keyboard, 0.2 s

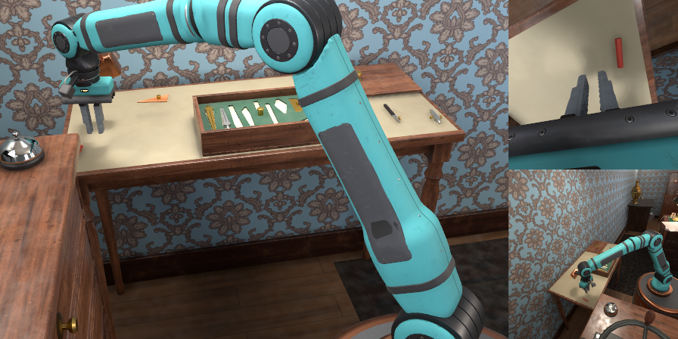R -387 626 1195, 1 100 0, -100 1 -1, 16. Camera 688, -1 53 85, 100 2 0

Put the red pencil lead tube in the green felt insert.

> a21 f5 s5
